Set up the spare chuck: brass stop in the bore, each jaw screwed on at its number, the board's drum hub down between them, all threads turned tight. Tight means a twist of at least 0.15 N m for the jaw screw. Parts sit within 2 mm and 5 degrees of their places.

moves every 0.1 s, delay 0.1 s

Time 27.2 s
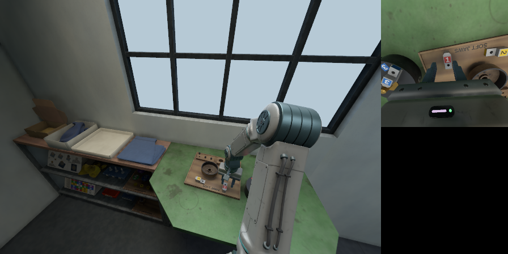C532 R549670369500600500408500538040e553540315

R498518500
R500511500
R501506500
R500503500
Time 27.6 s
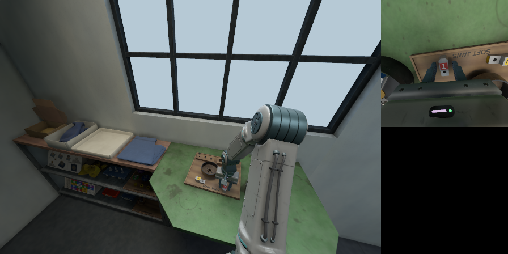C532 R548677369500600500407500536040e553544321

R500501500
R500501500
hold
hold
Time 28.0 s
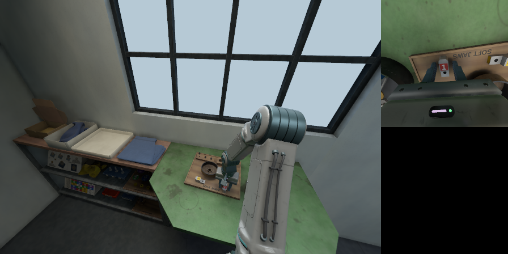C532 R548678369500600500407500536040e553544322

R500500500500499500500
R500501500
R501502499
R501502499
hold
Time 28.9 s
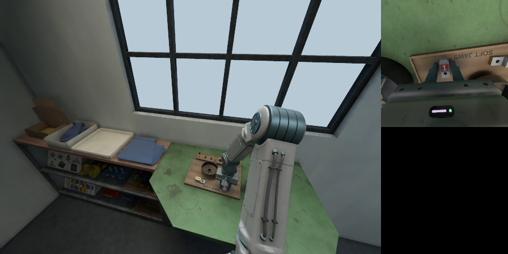C532 R548678369500600500407500536021e553545322

hold
R500499500
R500492500e504496493
R503483500
R512472501500498500500
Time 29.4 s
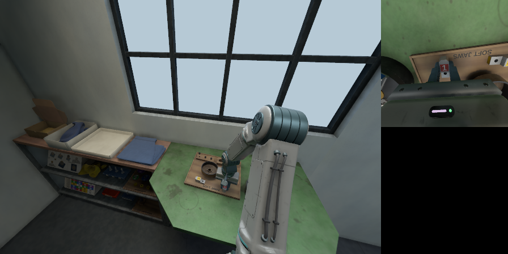C532 R549676369500600500407500536021e553544321

R523467503500496500500
R536468504500494500500
R544474504500493500500
R549480505500492500500
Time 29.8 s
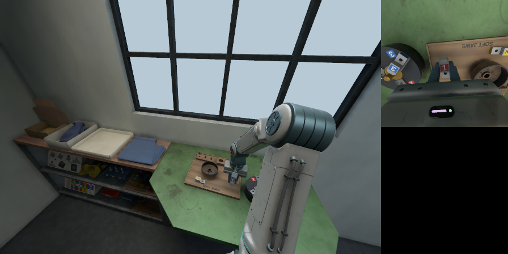C532 R557665370500600500405500531021e557539312

R551484506500492500500
R552487506500492500500
R552490505500492500500
R550494505500492500500
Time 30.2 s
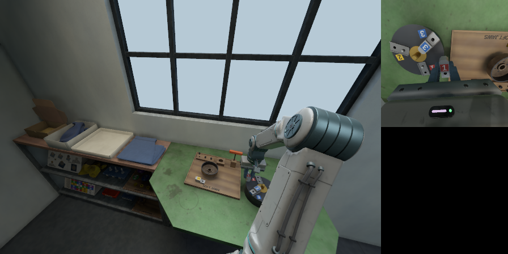C532 R581657373500600500402500518021e566540308

R545499505500493499500e525512500
R531508503500495499500
R517513502
R506513501
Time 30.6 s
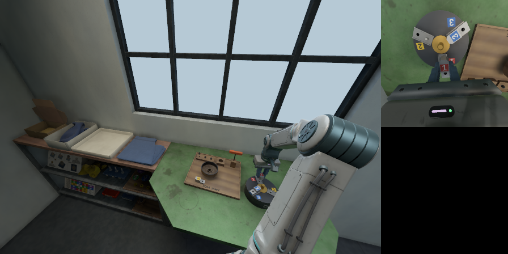C532 R596659374500600500400500509021e575545308

R501509501
R500505500
R500503499
hold
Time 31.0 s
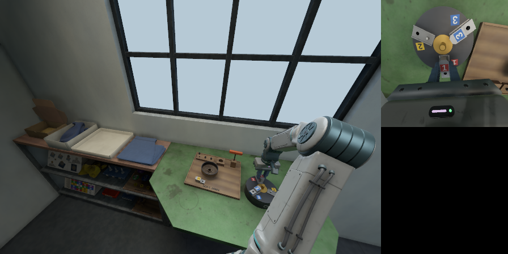C532 R597662375500600500400500509021e577547309

R500501500
hold
hold
hold
R499500500500499500500
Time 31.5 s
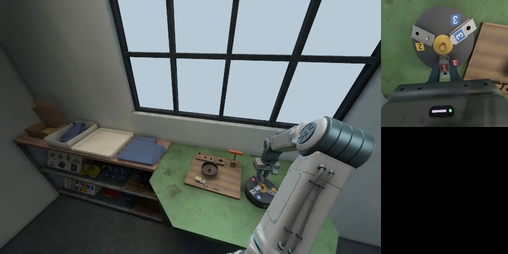C532 R597662374500600500400500510021e577547310

R499502500
R499504501
R500506501
R500506500
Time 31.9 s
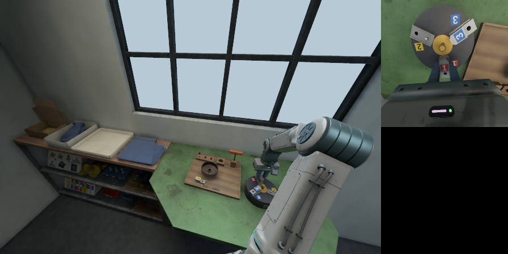C532 R597664375500600500400500509021e578548310

R500506500
R500505500
R500505500
R500503500
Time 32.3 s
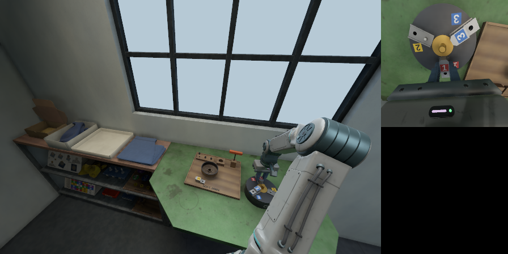C532 R597666375500600500400500509021e578549311

hold
hold
hold
R500500500500500500510
hold
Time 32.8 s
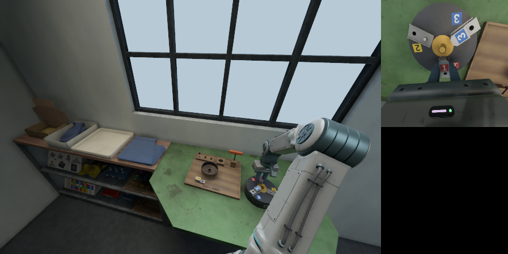C532 R597667375500600500400500509027e579549312

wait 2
R499495500
R499487500
R492479501
R480474502500502500500
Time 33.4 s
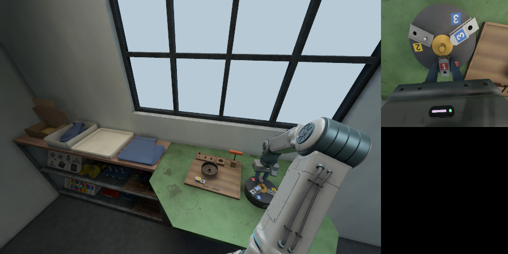C532 R597665375500600500400500509031e578548311

R464478504500504500500
R452488504500505500500
R446497505500505500519
R445503506500505500500
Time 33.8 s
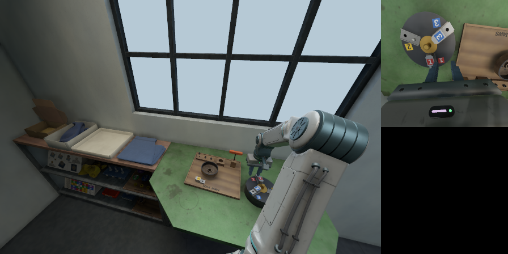C532 R584656376500600500401500513031e569542309

R445505506500506501500
R445505506500506501500e480498509
R445505505500506500500e480499510
R444505505500505500500
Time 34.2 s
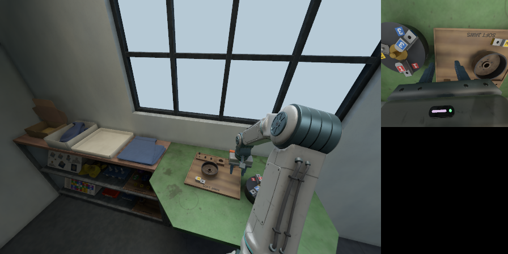C532 R561658378500600500402500521050e559540312

R444505506500505501500
R445506505500506501500
R445507505500506500500
R445508505500505500500
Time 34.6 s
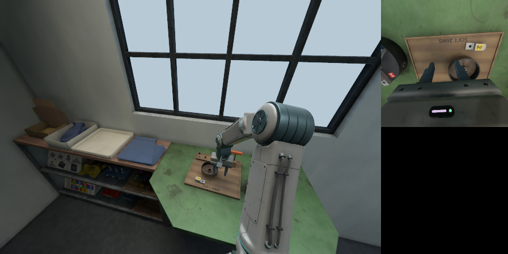C532 R538660380500600500404500529050e550541317

R448513506500505500500
R453520505500505501500
R464524504500504501500
R480525501
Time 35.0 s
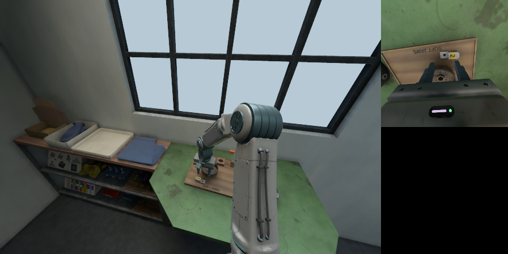C532 R517666383500600500407500536050e539544325

R492521501
R498514500
R500508500
R501504500
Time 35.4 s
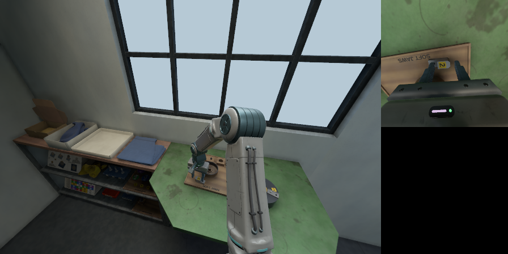C532 R511674383500600500407500538050e535549330

R500503500
hold
hold
hold
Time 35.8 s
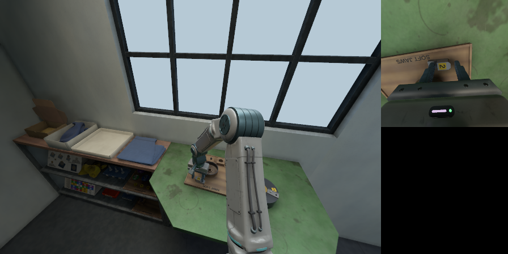C532 R511676383500600500407500538050e535549331

R501502501e503502502
R502504501500500500460e503503503
R502504501500500500460e502503502
R501501500500500500462e500501500
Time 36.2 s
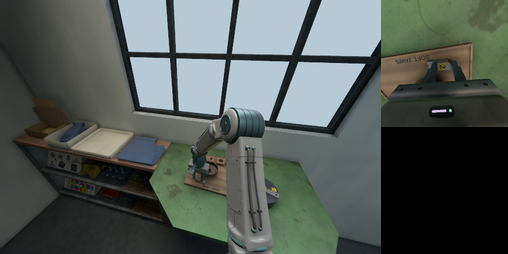C532 R512677383500600500407500538032e536550332

hold
R500499500
R500492500
R501482500
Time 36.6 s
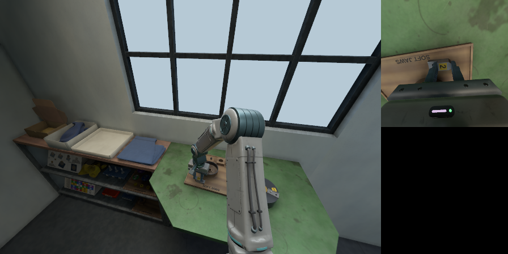C532 R512676383500600500407500538032e536550332

R507468498
R515459495500501500500
R528460492500502500500
R539467489500503500500
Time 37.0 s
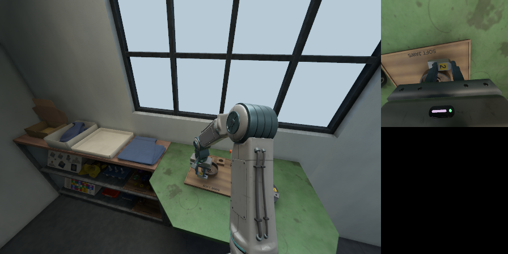C532 R516663382500600500408500539032e538544324

R548479487500503500500
R552488486500503500500e521489478
R553494485500504500500e521493482
R554496486499504499500
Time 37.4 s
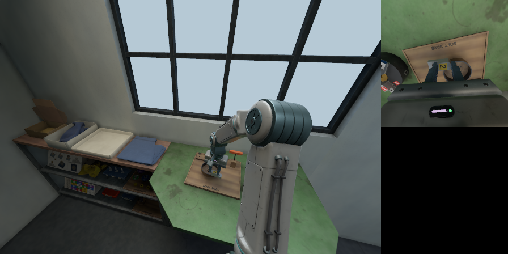C532 R536655377499600501410499543032e545537313

R554497485499504499500
R554497485500504499500
R555497485500504500500
R554497485500504500500
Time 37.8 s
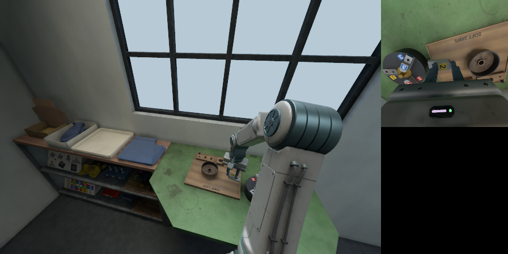C532 R558653371500600500412500548032e552535306

R555497486500504500500
R554497486500503500500
R554497485500504499500
R554499485500504499500
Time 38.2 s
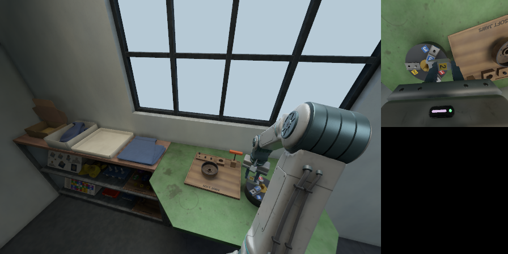C532 R578652365499600500415499552032e559535302

R552502486500504500500e523506495
R547507487500503500500e525509497
R534512491
R520516495500501499500
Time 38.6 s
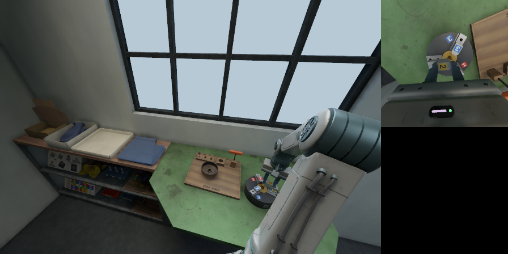C532 R601654359500600500418499557032e568537300

R508514498
R502510499
R500506500
R499504500
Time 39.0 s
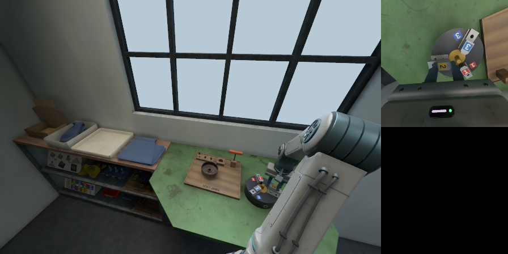C532 R604659358500600500418500557032e572540302

R500502500
hold
R500500500
hold
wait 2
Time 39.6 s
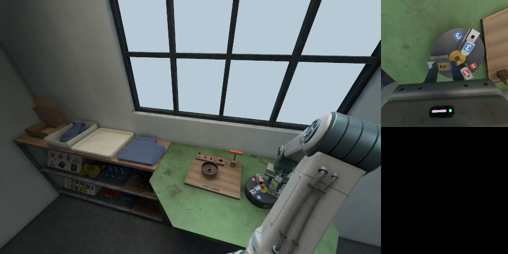C532 R604660358500600500418500557032e573541302

R500501500
R500503500500501500500
R500505500
R500505500
R500506500
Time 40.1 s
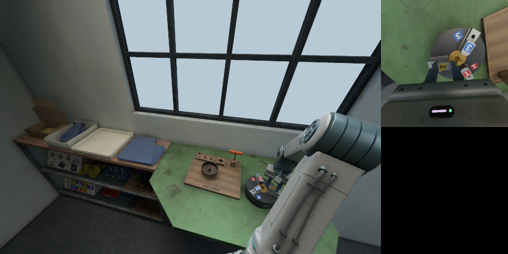C532 R604662358500600500419500558032e573541303

R500506499
R500506499
R500506500
hold
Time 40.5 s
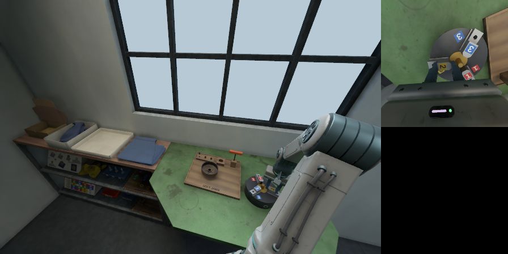C532 R604664358500600500418500558032e574542304

hold
hold
R500500500500500500510
R500500500500500500506
hold
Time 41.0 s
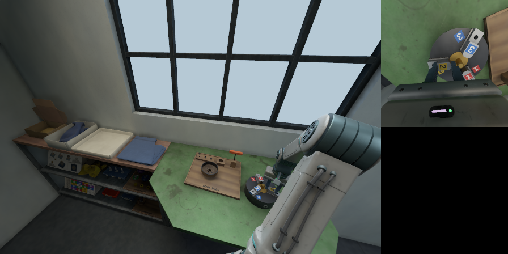C532 R604665358500600500418500558034e574543304

hold
R499495500
R499486501
R492480507500498500500
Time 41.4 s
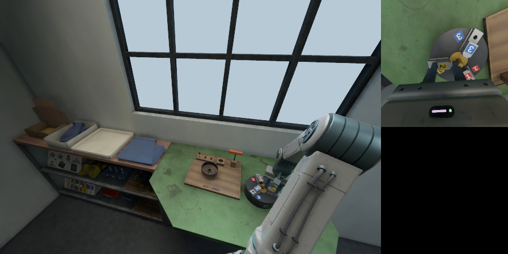C532 R604663358500600500418500558038e574542304

R479479518500494500500
R467485530500491500500
R460493536500490500500
R458500538500490500494
